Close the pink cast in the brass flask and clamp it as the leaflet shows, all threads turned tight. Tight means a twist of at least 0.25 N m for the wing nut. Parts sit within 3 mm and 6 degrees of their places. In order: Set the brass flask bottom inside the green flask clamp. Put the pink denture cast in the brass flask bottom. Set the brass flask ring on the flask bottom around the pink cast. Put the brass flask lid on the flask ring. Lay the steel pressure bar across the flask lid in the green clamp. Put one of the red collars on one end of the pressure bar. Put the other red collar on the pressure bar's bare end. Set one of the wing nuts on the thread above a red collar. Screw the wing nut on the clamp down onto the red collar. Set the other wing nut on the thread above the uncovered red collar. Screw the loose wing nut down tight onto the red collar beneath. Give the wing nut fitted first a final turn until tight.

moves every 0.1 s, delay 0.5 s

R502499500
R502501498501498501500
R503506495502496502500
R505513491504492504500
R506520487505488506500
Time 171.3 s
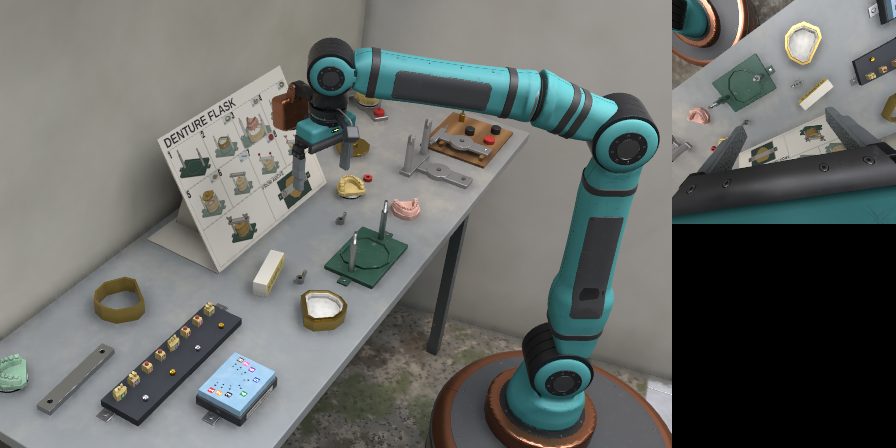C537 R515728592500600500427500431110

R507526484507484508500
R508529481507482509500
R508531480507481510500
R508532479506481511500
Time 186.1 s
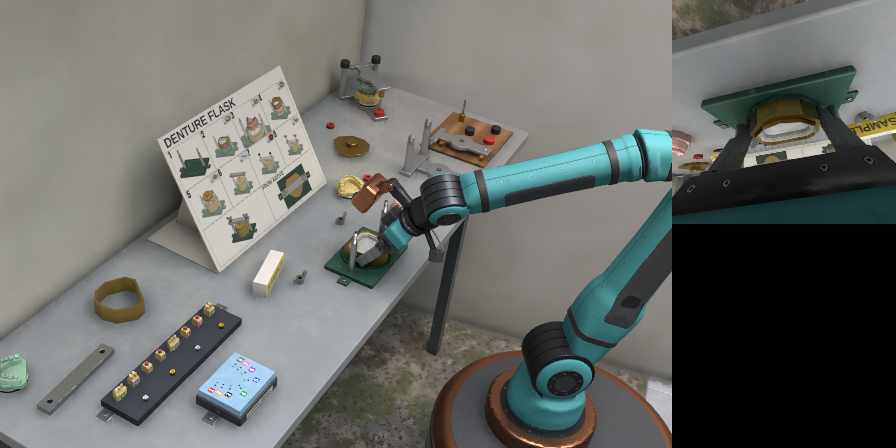C537 R545780605449581529450500413091

hold
hold
hold
hold
hold
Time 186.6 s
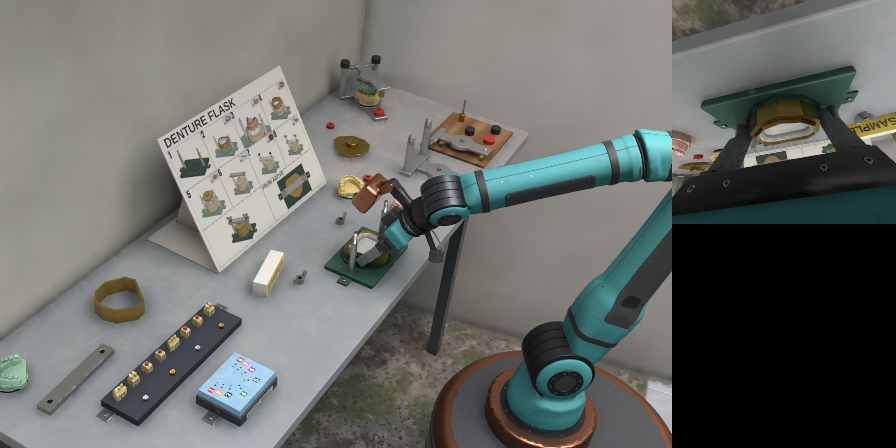C537 R545780605448581529450500413101

hold
hold
R501499500
hold
hold
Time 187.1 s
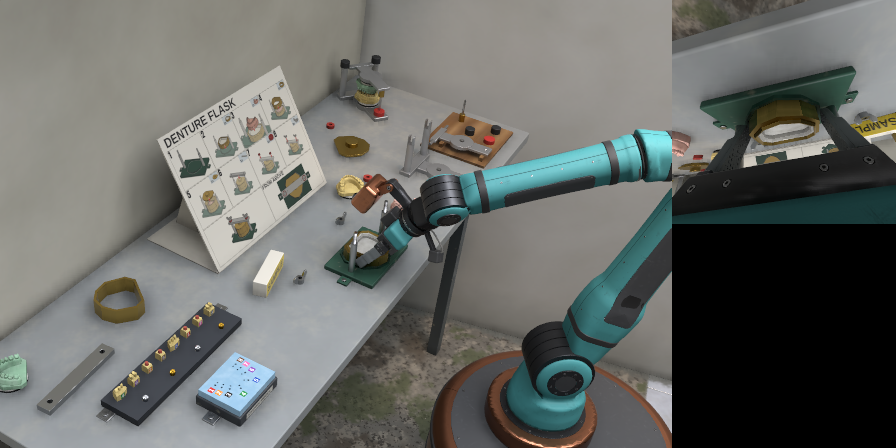C537 R545780605448581529450500413097

R503490498
R506480496
R510466494
R513456492
R515450492500500499500
R516448494500501499487
R519449502498505497500
R520453512496509494500
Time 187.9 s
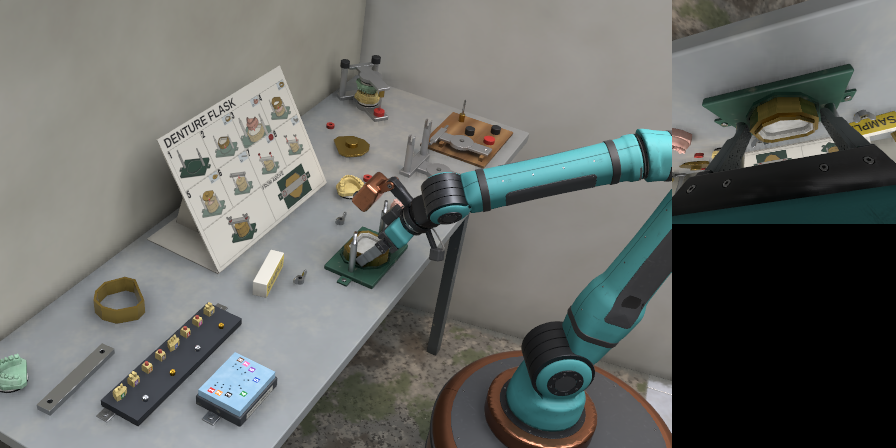C537 R546777605449581529450500413097

R520465524494514492500
R518478532493516490500
R515491537492518490500
R513499539491519489500
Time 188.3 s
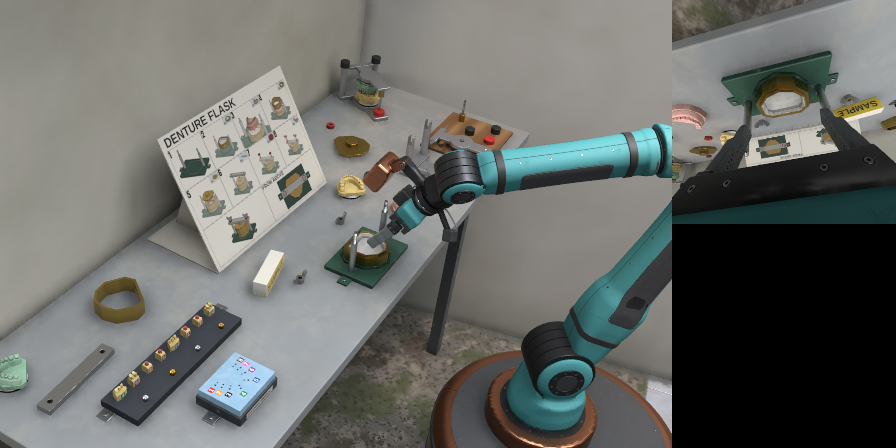C537 R551761603449581529450500413084

R512504540491519490500
R512506541490519490500
R512507541490519491500
R511507541489520491500
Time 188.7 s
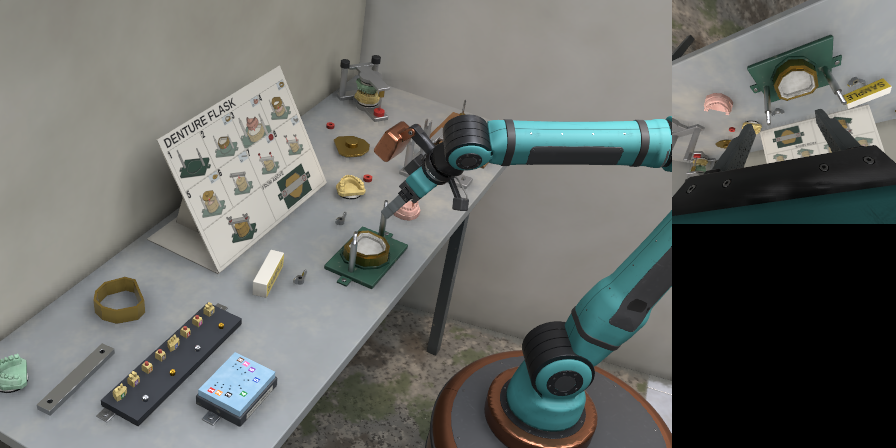C537 R557750611461587530438499422084

R510507540489520492500
R510508540489519493500
R510511540488519494500
R510514539488519494500
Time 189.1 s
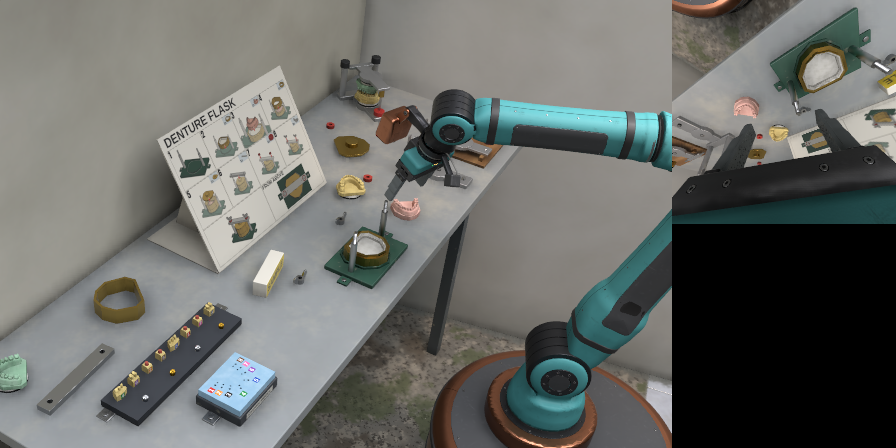C537 R561751624478594526422499437084

R509522537488518495500
R508528533490516496500
R507534526492512497500
R505536518495509498500
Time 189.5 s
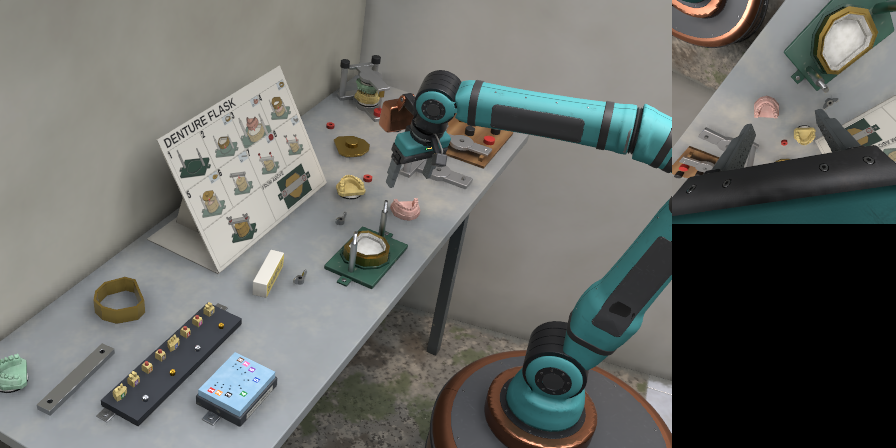C537 R564753637491598517410499456084

R503533510497505499500
R502526505
R501517502499501500500
R501510500
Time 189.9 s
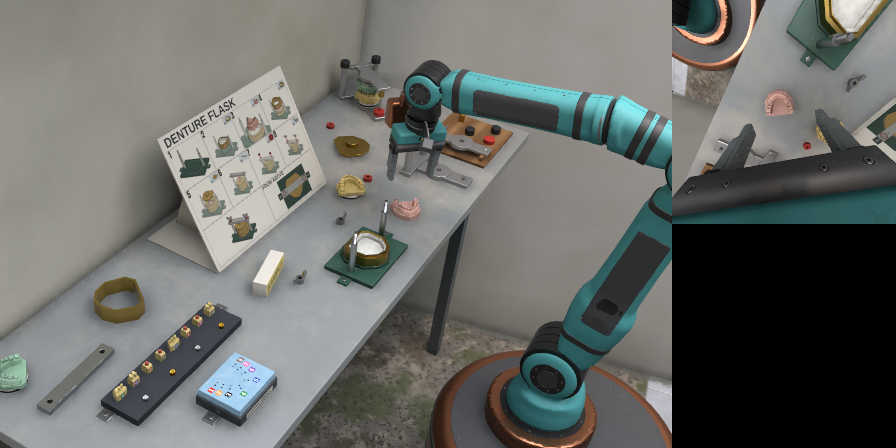C537 R567761649498600504403499475084

hold
hold
hold
hold
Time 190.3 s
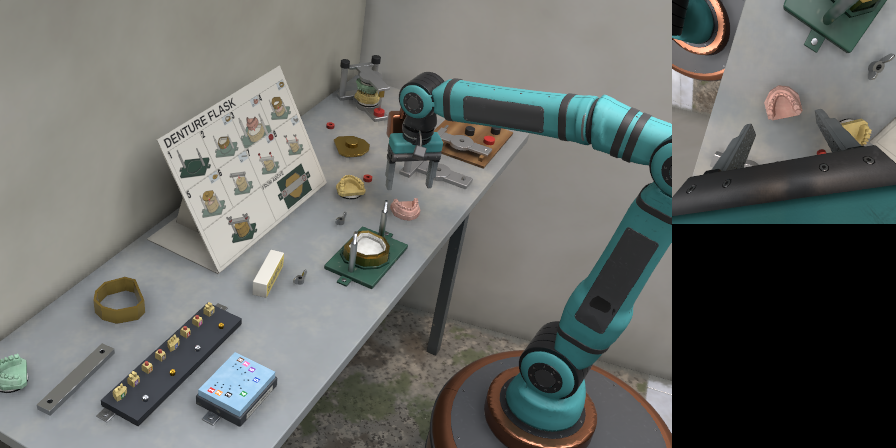C537 R567772653500600500402500480084

R501506499
R501512499
R501518499501501500500
R501519499
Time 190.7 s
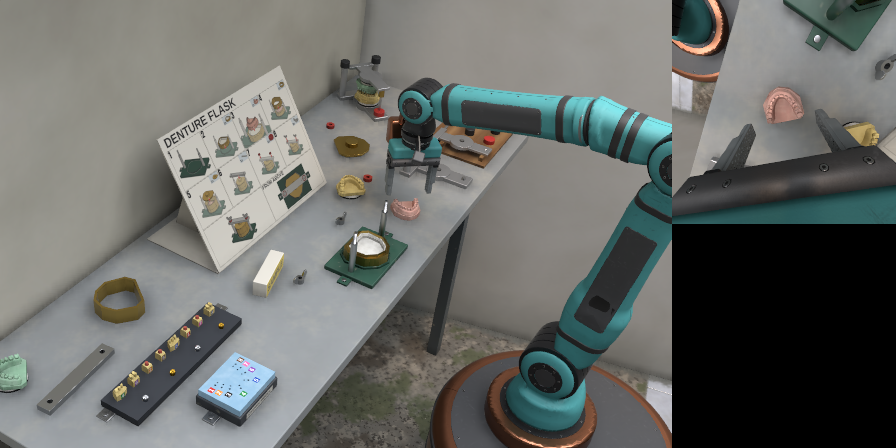C537 R568774653500600500402500481084

R501517499
R501514499500500500500
R501509499
hold
hold
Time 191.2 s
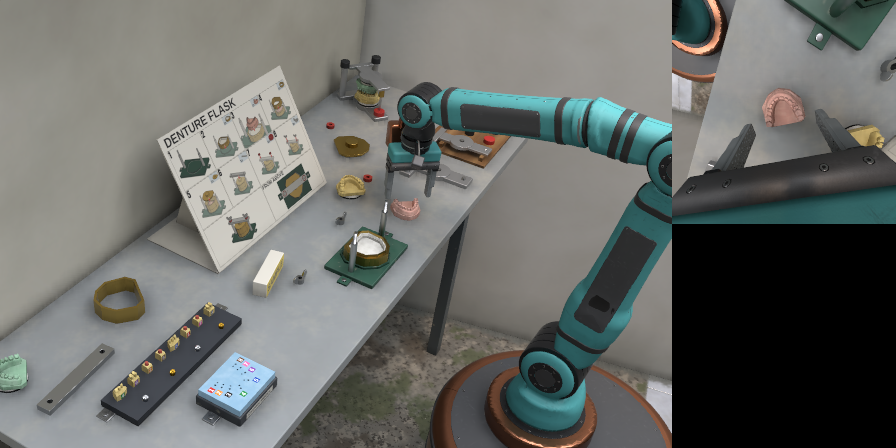C537 R568778653500600500402500481084

hold
R501499500500500500460
R501499500500500500460
R501499499500500500460
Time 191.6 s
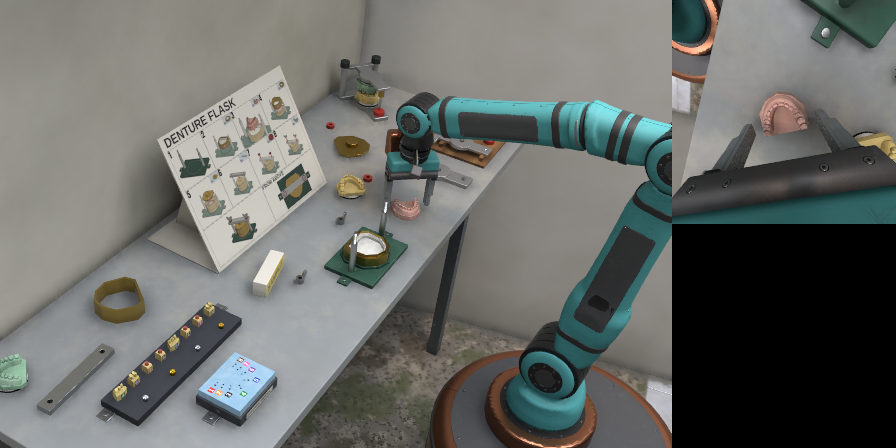C537 R568783653500600500402500481084

R500499499500500500460
R500499499500500500490
R500499500500500500490
R501499500500500500490
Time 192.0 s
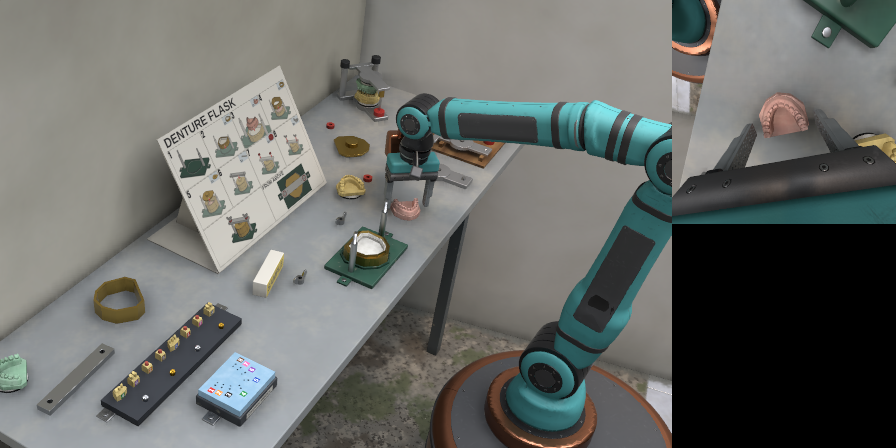C537 R568783653500600500402500481061

hold
hold
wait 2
R501489499
R501478499
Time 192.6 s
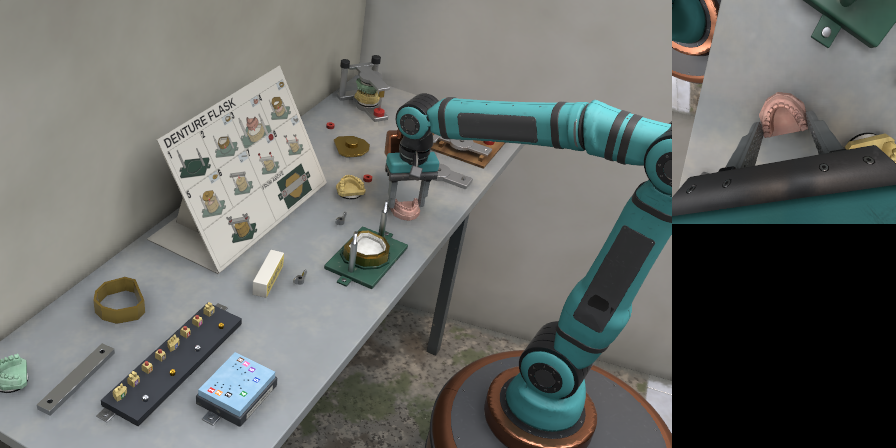C537 R568783653500600500402500481061

R501462499
R500452499
R499445498500499500500
R498443494500497500500
R493445486500493500500
R488449476500488500500
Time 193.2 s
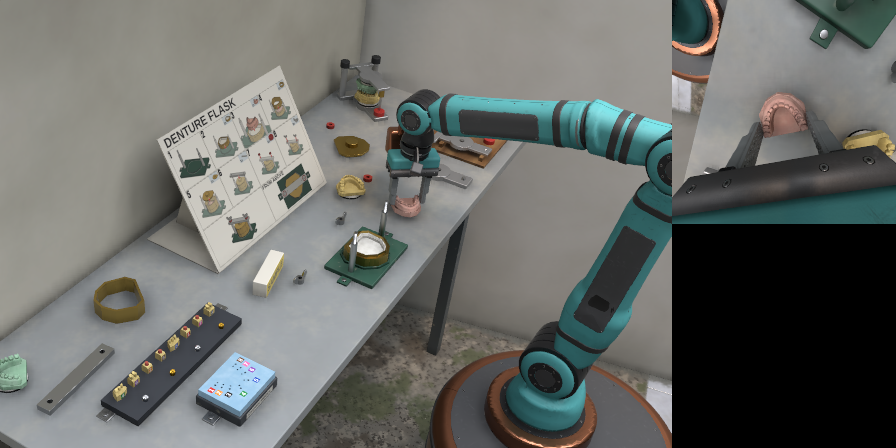C537 R568777653500600500402500481061

R482460467500482500500
R478471461500479500500
R476482457499477500500
R476490456499476500500
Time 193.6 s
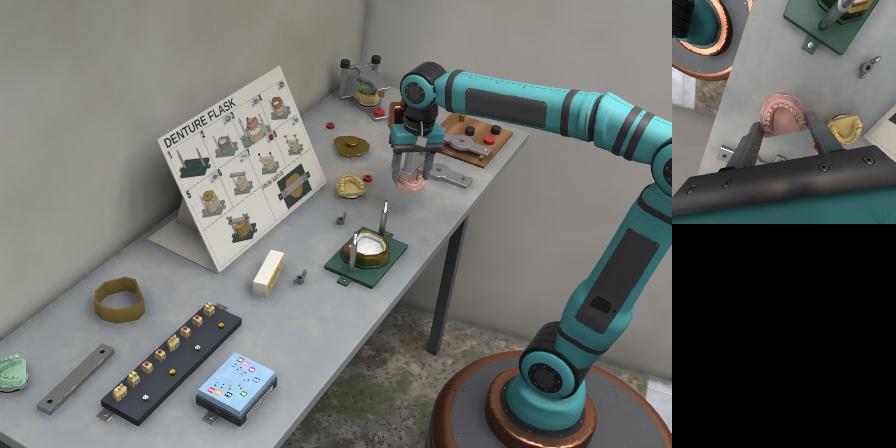C537 R567759651500600500402500478061

R476494455499476500500
R476496455499476501500
R475498455499476501500
R475500455500476501500
